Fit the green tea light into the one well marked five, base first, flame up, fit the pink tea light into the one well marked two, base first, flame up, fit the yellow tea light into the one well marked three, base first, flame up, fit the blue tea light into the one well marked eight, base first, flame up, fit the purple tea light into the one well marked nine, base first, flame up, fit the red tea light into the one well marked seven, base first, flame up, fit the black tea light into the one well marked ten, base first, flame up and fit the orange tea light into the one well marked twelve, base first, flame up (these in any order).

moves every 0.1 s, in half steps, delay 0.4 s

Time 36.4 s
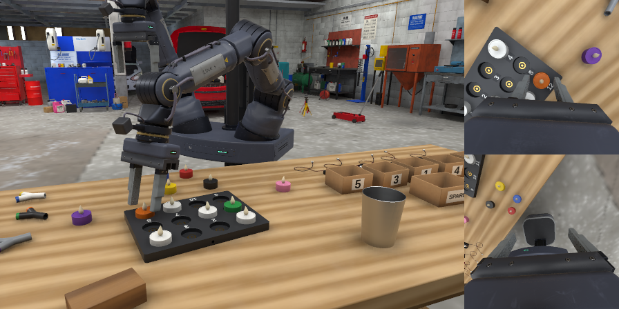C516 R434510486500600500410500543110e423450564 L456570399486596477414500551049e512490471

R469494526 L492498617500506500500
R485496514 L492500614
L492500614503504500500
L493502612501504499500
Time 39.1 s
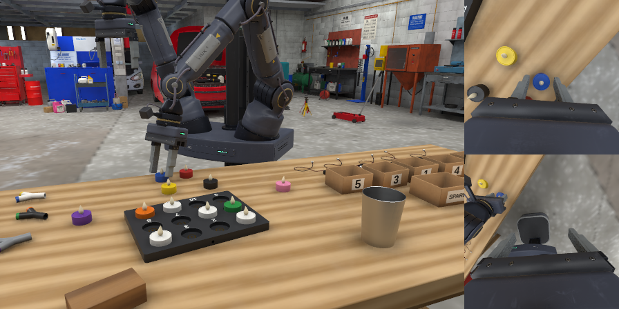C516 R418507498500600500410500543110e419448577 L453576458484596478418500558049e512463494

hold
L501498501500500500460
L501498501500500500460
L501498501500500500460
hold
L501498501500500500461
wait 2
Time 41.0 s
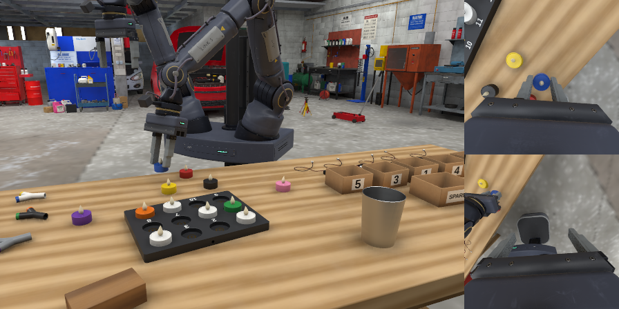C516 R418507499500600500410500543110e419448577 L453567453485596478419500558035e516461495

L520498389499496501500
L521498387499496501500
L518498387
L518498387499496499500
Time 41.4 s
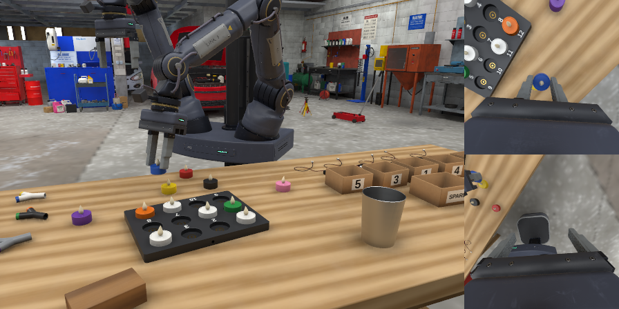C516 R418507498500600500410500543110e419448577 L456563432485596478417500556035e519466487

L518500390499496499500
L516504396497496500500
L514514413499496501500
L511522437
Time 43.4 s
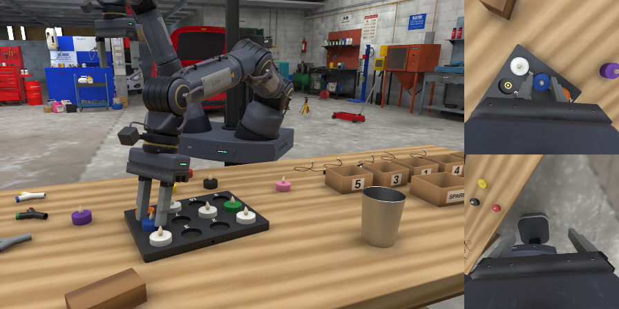C516 R418507498500600500410500543110e419448577 L463574386486596477414500551035e512502465

hold
hold
hold
L501498501
hold
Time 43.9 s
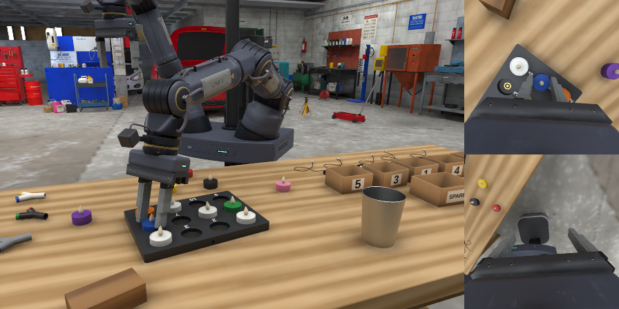C516 R418507498500600500410500543110e419448577 L463574386486596477414500551035e512503465

hold
hold
L500478503
L495458503499500501500
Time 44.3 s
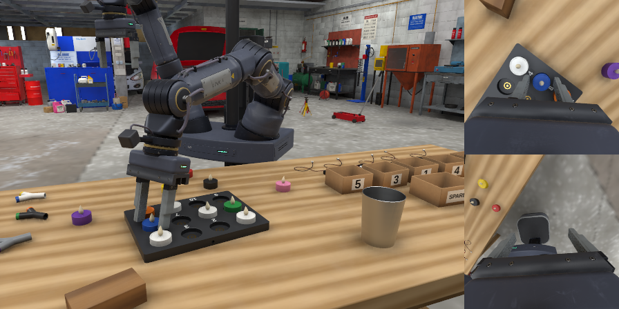C516 R418507498500600500410500543110e419448577 L463574386486596477414500551049e512503465

L471446511495504503500
L443452521493508505500
L421470528490512505500
L409486529489512506500
L404496532490512508500
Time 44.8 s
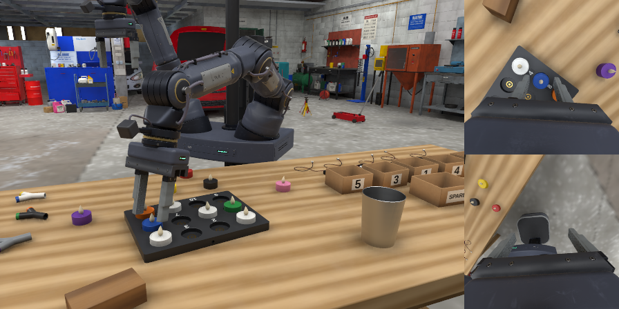C516 R418507498500600500410500543110e419448577 L462569386485596476414500551049e512501466

L405498530492510506500
L411502530492510506500
L415506529492510506500
L437512522492508506500
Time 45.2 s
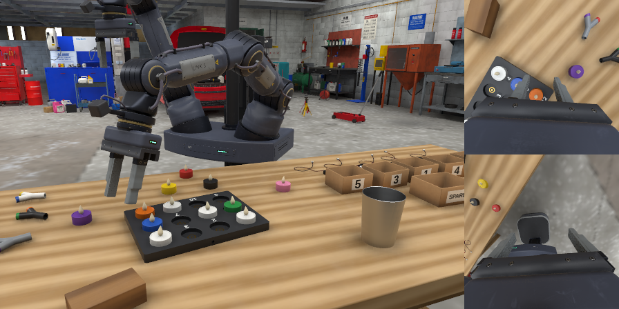C516 R418507498500600500410500543110e419448577 L445564391480594471419500558049e506497469

L461516513495506506500
L485512508
hold
L501500501
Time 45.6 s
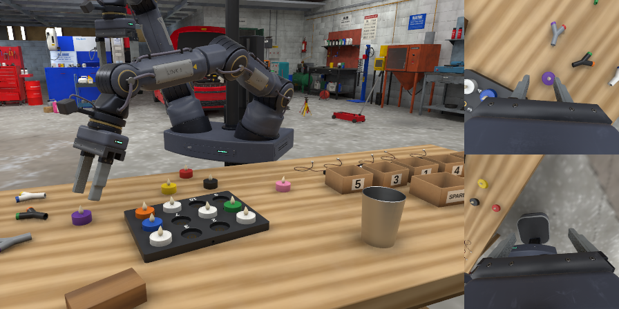C516 R418507498500600500410500543110e419448577 L427565397474591468423500564049e497500472

L501498501
L501502501
L501522501
L503542503
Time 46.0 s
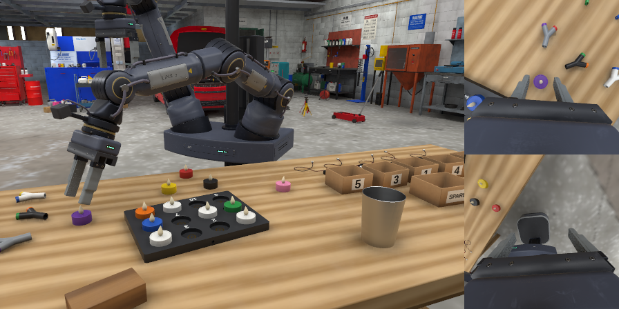C516 R418507498500600500410500543110e419448577 L424568398471590467424500565049e495501473

L503544503
L501526501
L501514501
hold
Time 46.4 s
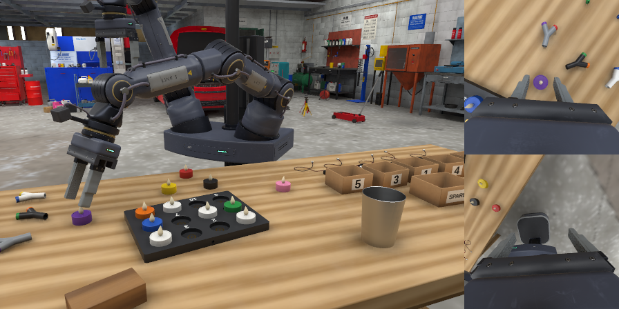C516 R418507498500600500410500543110e419448577 L424571398471590467424500565049e495502473

hold
hold
L502496504500500500460
L502498504500500500460
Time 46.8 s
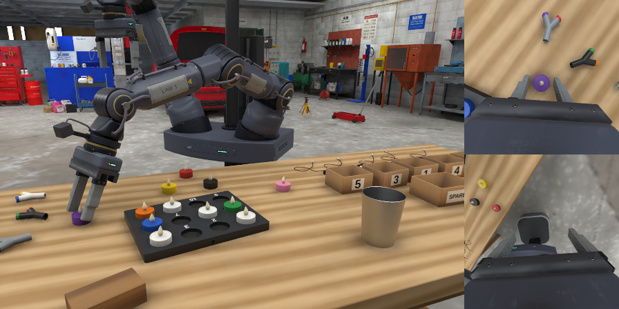C516 R418507498500600500410500543110e419448577 L424576398471590467424500565049e495505472

L501498501500500500460
L501498501500500500460
L501498501500500500490
L503498503500500500490
L501498501499500499490
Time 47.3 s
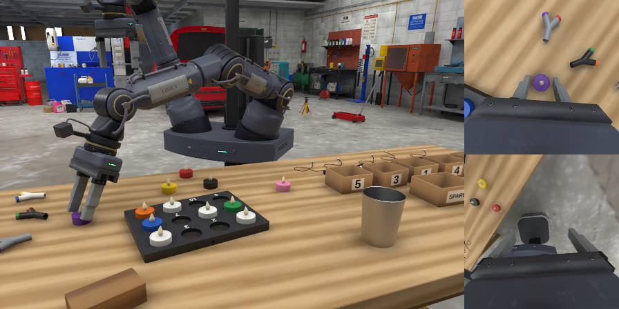C516 R418507498500600500410500543110e419448577 L424576398471590467424500565038e495505472

hold
L500498503500500500500
hold
hold
hold
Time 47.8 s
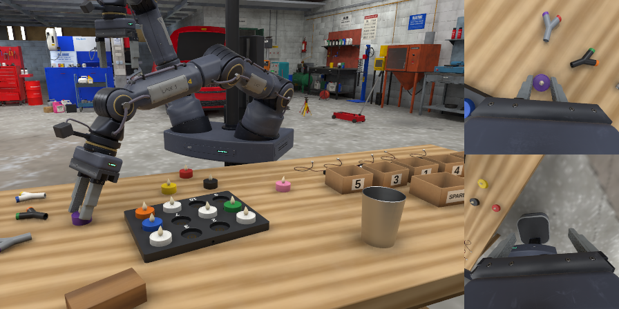C516 R418507498500600500410500543110e419448577 L424576398472590467424500565035e494505472

hold
L504476501
L510452504
L533434511
L561434519e565418502
L591450525
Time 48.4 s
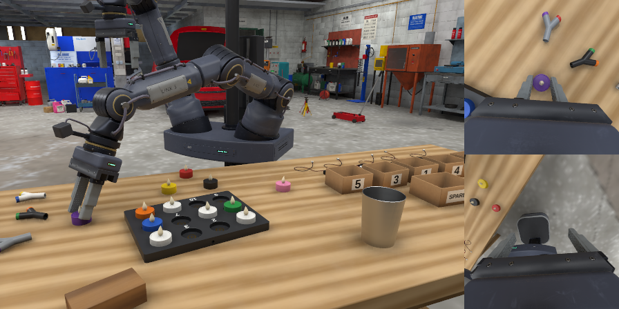C516 R418507498500600500410500543110e419448577 L424576398472590467424500565035e494505472

L605478533
L614496535
L612498534
L614498535
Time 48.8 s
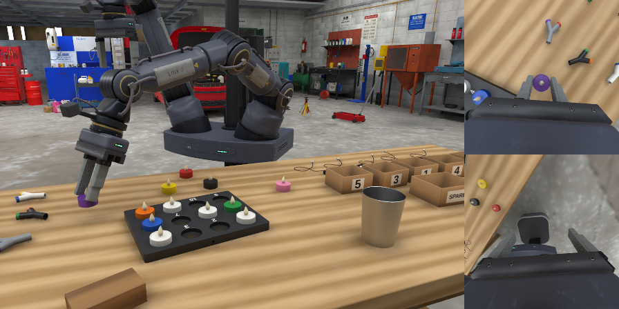C516 R418507498500600500410500543110e419448577 L430565400472590467424500565035e501494473

L612500534
L609500534
L609500534
L608500533
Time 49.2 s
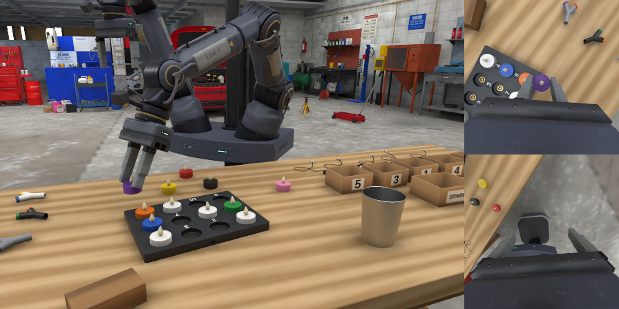C516 R418507498500600500410500543110e419448577 L451562406472590467424500565035e520478476

L604502531
L584512527
L561522519
L533528511
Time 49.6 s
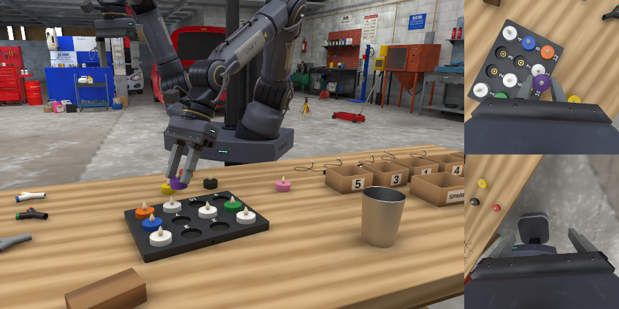C516 R418507498500600500410500543110e419448577 L474562412472590467424500565035e536469481

L512524505
L503514503
hold
hold
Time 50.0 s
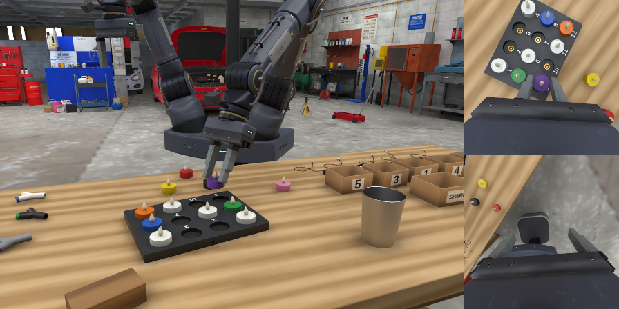C516 R418507498500600500410500543110e419448577 L492565417472590467424500565035e548465486

hold
L499508501
L499518501
L500522503
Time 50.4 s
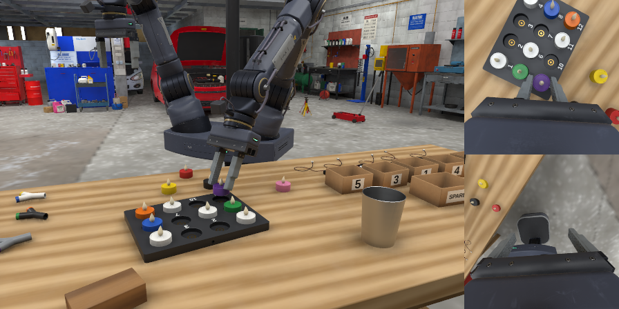C516 R418507498500600500410500543110e419448577 L494568417472590467424500565035e548466485

L500518503
L500514503
L501512501
L501508501
hold
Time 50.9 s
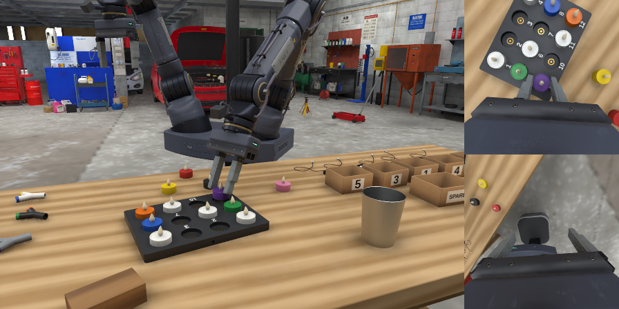C516 R418507498500600500410500543110e419448577 L493571417472590467424500565035e547467484

hold
L499498501500500500514
hold
hold
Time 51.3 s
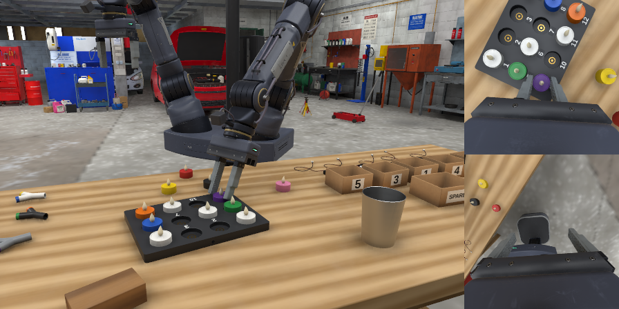C516 R418507498500600500410500543110e419448577 L493574417472590467424500565035e547469482

hold
hold
hold
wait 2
L501476501
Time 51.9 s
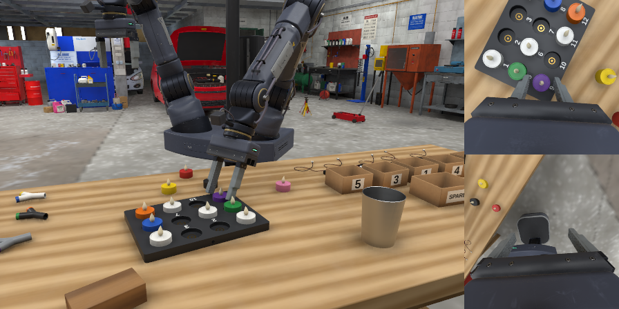C516 R418507498500600500410500543110e419448577 L493574417471590467424500565049e547469482

L507454507501498499500
L532446521504494496500
L559456539508492494500
L582472552510490492500
L590488559511490491500
L594498560511488491500
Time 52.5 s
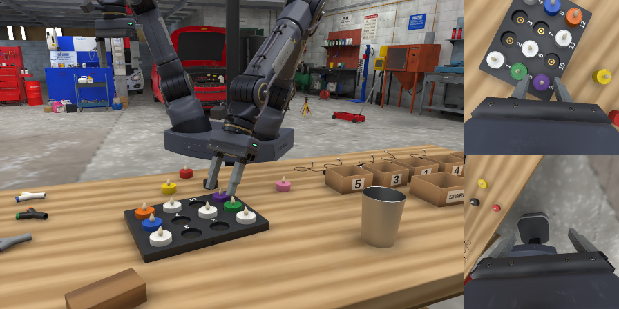C516 R418507498500600500410500543110e419448577 L494570417472590467424500565049e548467485

L592500559512488492500
L590502559512490492500
L584506554511490494500
L563514541508492494500
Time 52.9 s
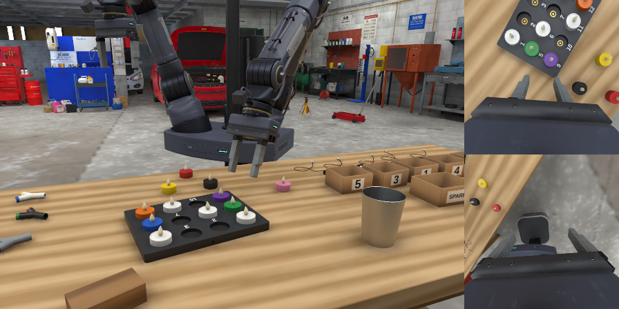C516 R418507498500600500410500543110e419448577 L508564427479593471420500560049e554460495

L540522525507494495500
L516516512
hold
hold
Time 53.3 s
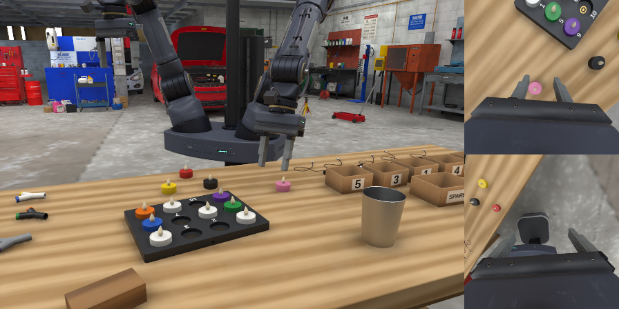C516 R418507498500600500410500543110e419448577 L526564438485596477415500553049e560456504

L500498503
L500502503
L500522503
L499542501
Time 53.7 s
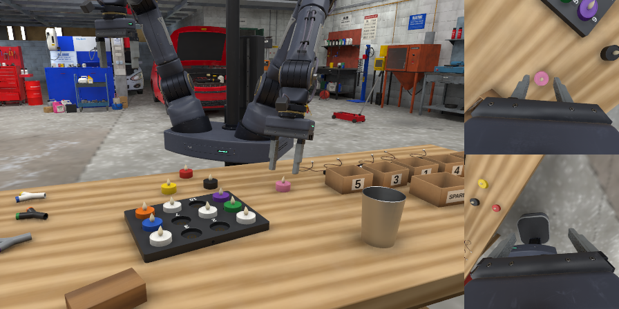C516 R418507498500600500410500543110e419448577 L532567441488597480414500551049e561456505

L499542501
L500528500
L500514503
hold
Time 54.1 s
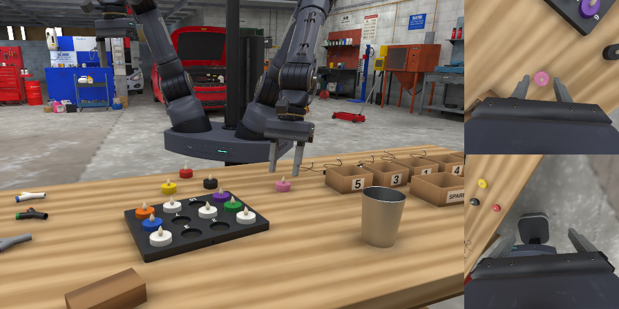C516 R418507498500600500410500543110e419448577 L532571441488597480414500551049e561456504

hold
hold
L500498500500500500460
L500498500500500500460
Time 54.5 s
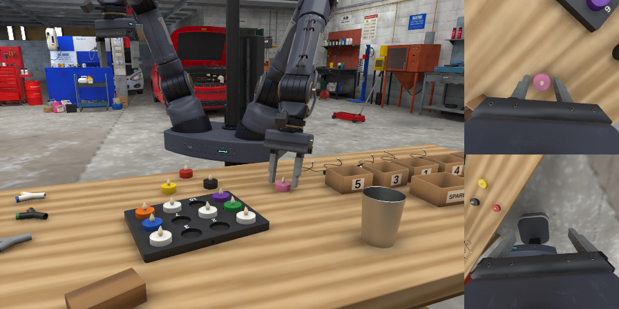C516 R418507498500600500410500543110e419448577 L532576441488597480414500551049e560459499

L500498503500500500460
L500498503500500500460
L500498503500500500490
L499498501500500500490
L499498501500500500490
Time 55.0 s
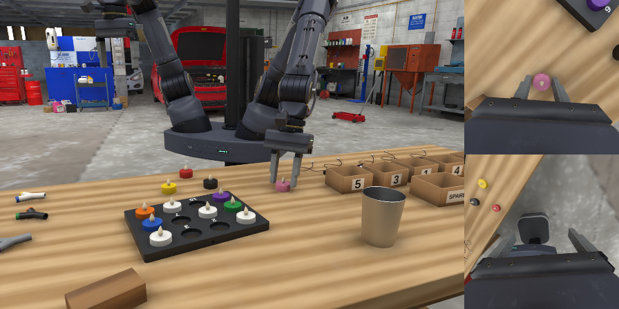C516 R418507498500600500410500543110e419448577 L532576441488597480414500551036e560459499

hold
hold
hold
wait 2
L500478500
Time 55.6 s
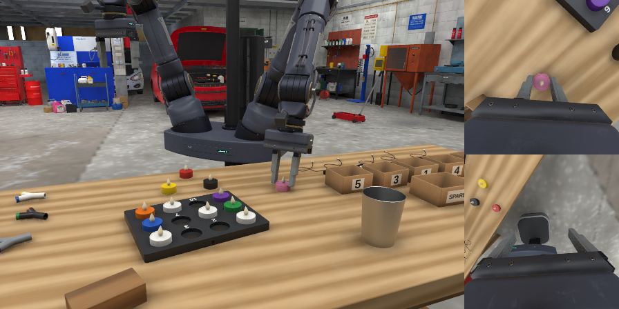C516 R418507498500600500410500543110e419448577 L532576441488597480414500551035e560459499

L497456497
L485436478497498500500
L470434459500496500500
L456452436500496500500
L446478422500496500500e479528446
L442494415
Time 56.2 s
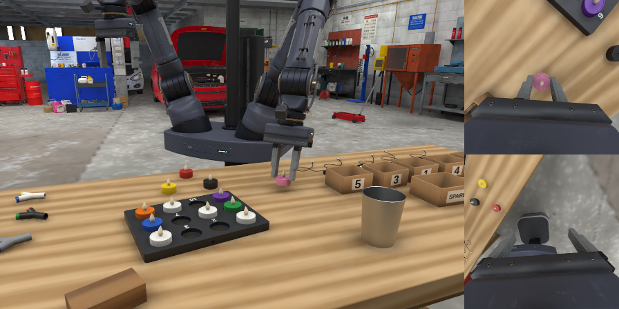C516 R418507498500600500410500543110e419448577 L531570440488597480414500551035e560457501

L440498414500496500500
L440498414
L440498414497496500500
L442498412497496500500
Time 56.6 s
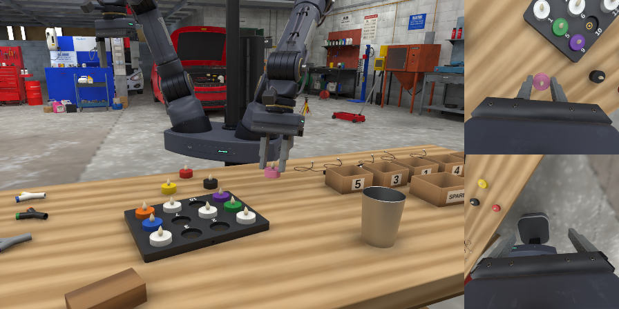C516 R418507498500600500410500543110e419448577 L521562426489597480413500548035e557459498

L440498411
L442500415499496501500
L445504421
L456514436
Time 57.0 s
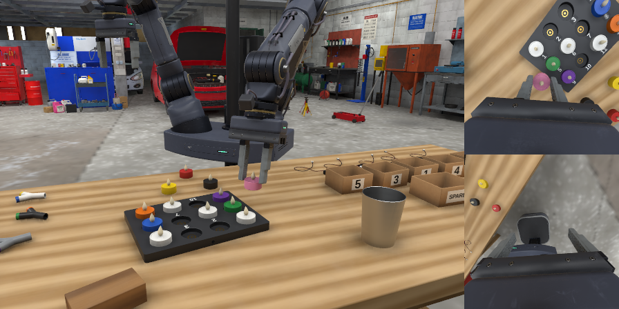C516 R418507498500600500410500543110e419448577 L509562408489597479411500546035e549468484

L468522452499498499500
L483524477
L494520492
L500512500499498501500
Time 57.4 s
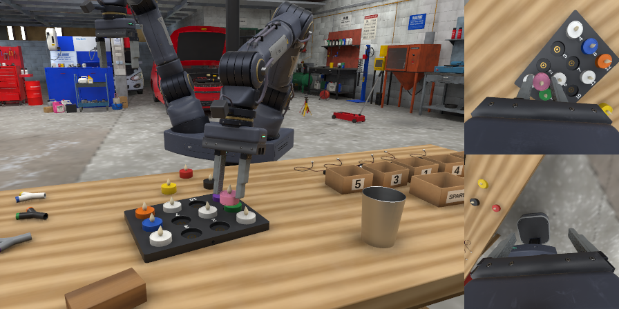C516 R418507498500600500410500543110e419448577 L497563391489597479410500544035e537480472

L501504501
hold
hold
L500508503
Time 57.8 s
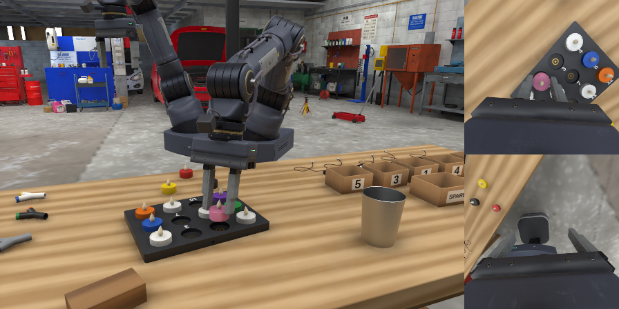C516 R418507498500600500410500543110e419448577 L494568386490597479410500544035e532488467

L500518503
L501522501
L501518501
L500512503
L500510503
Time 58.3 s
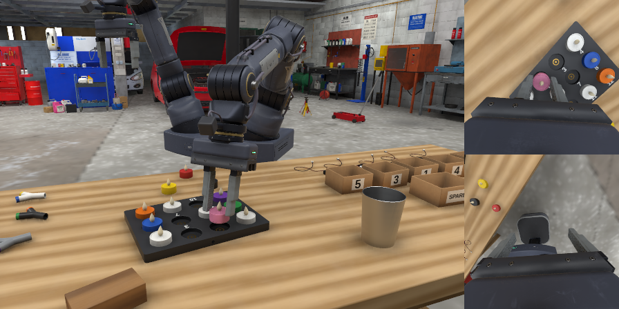C516 R418507498500600500410500543110e419448577 L494569386490597478410500543035e532489467

L500506503
hold
hold
L500500503500500500514
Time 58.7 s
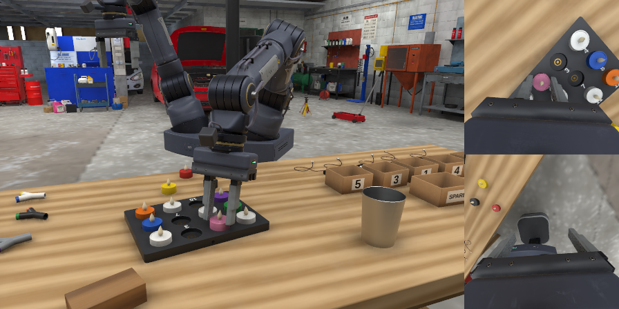C516 R418507498500600500410500543110e419448577 L494573386490597479410500543035e532490466

hold
L500498503
hold
hold
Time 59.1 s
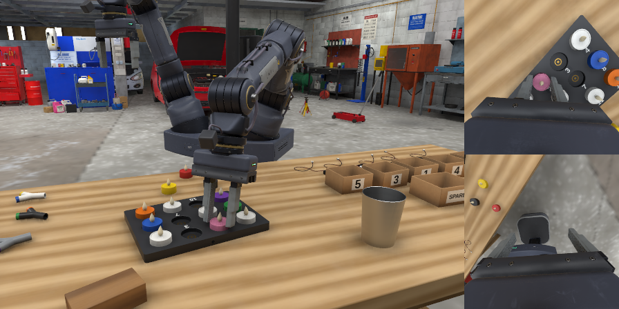C516 R418507498500600500410500543110e419448577 L494574386490597479410500543035e532491466

hold
hold
hold
L500474503
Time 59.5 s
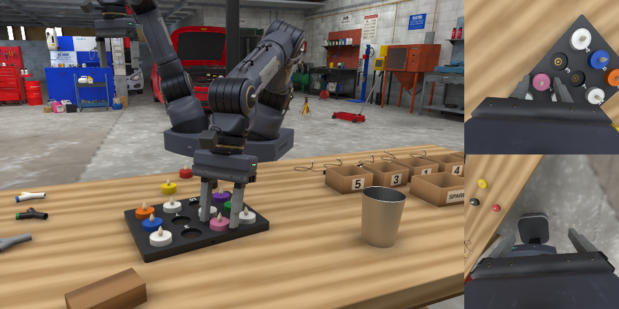C516 R418507498500600500410500543110e419448577 L494574386490597479410500543049e532491466

L499454510501502499500
L494446543505504497500
L489460578510504495500
L487474604511504494500
L485490616511504494500
L485498618512504495500
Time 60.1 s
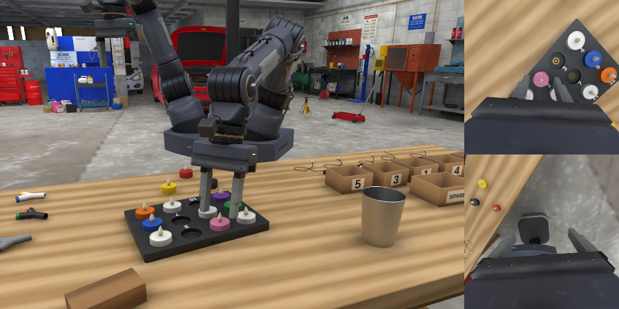C516 R418507498500600500410500543110e419448577 L494568387490597479410500544049e532488467

L484498617512504495500
L484500617512504495500e509462535
L484500620511506494500
L486502614511504494500
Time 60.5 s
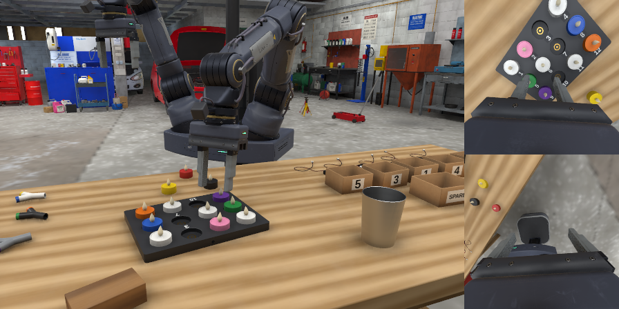C516 R418507498500600500410500543110e419448577 L491564409494599486411501546049e534475476

L486506606511504494500
L490516577510504495500
L494522548508502497500
L497518524
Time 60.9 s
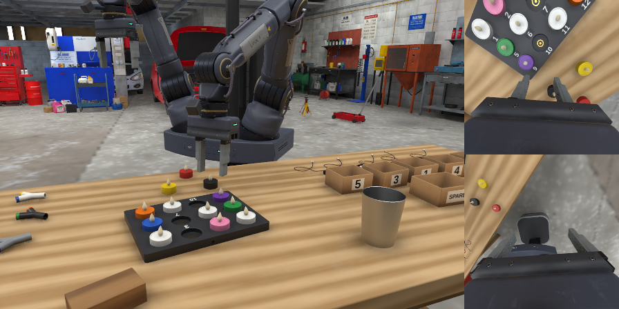C516 R418507498500600500410500543110e419448577 L488564432497600494413500549049e536466484

hold
hold
hold
L501520501
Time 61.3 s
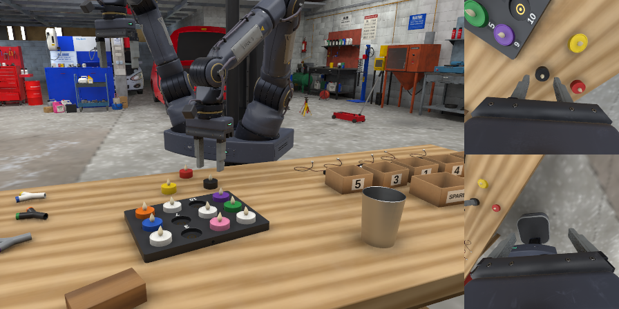C516 R418507498500600500410500543110e419448577 L487568446500600500414500551049e535463488

L501542501
L501546501
L501530501
L501514501
L501504501
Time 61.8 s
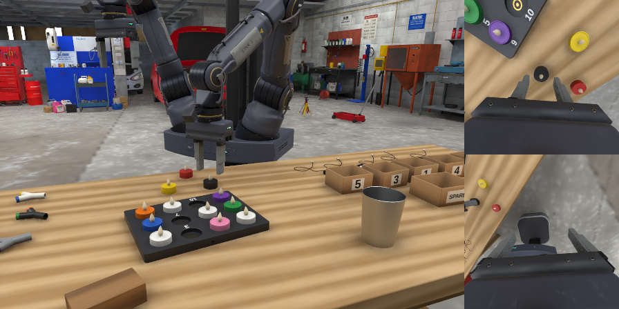C516 R418507498500600500410500543110e419448577 L487571446500600500414500551049e534463487

hold
hold
hold
L500498503500502500460
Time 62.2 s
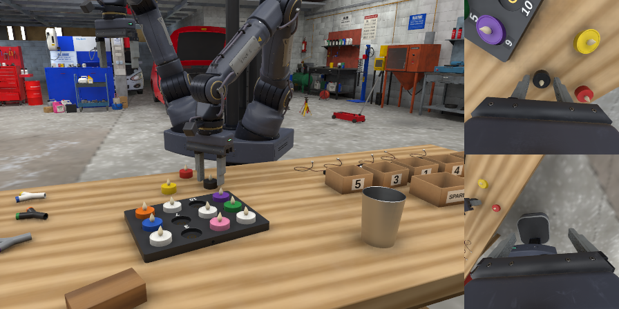C516 R418507498500600500410500543110e419448577 L487577446500600501414500551049e532466484

L500498503500502500460
L501498501500500500460
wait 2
L499500501500500500463
hold
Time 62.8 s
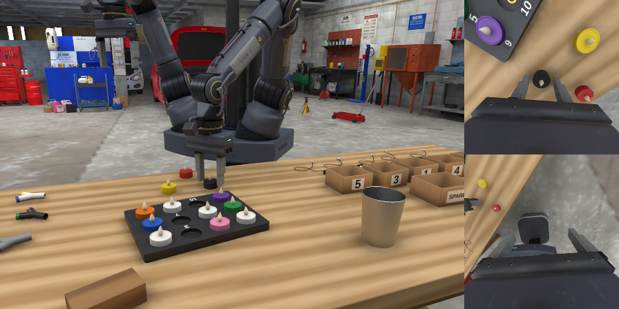C516 R418507498500600500410500543110e419448577 L487577447500600501414500551049e532466484

hold
hold
hold
L501498501
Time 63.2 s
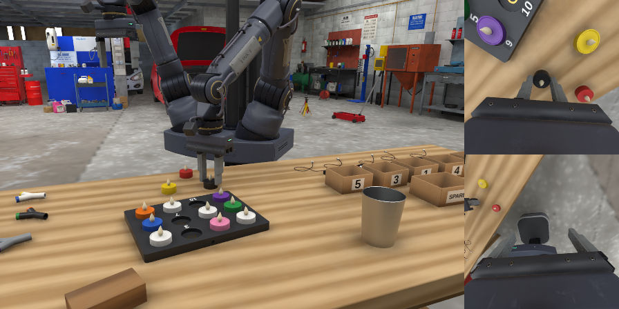C516 R418507498500600500410500543110e419448577 L487577446500600501414500551035e532466484

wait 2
L500478500
L500454494
L497436473
L494434446
L490454418
L488480403
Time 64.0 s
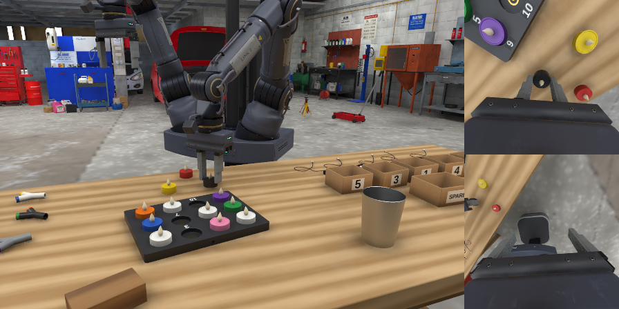C516 R418507498500600500410500543110e419448577 L487574446500600501414500551035e532466485

L486496396
L489504401
L490514418497500500500
L494524444
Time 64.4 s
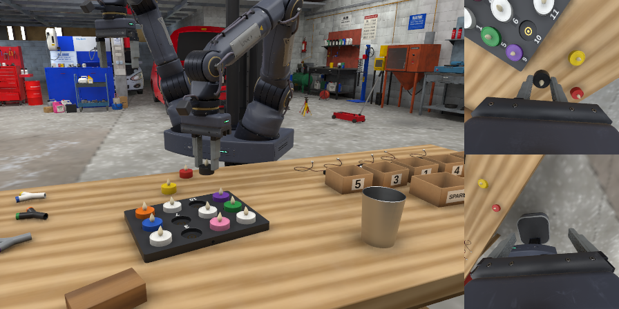C516 R418507498500600500410500543110e419448577 L485563433500600501414500551035e533466485

L497526470
L499522489
L500512500
hold
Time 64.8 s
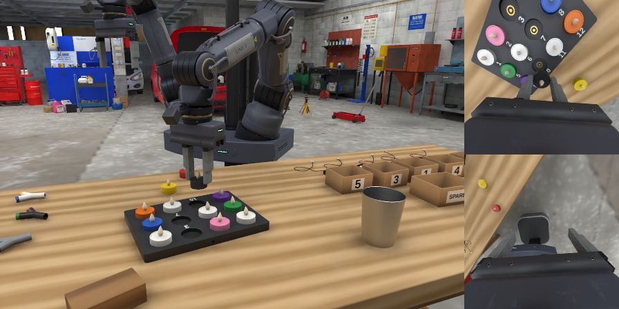C516 R418507498500600500410500543110e419448577 L482565415500600501414500551035e526478475

hold
hold
L499508501
L500518500
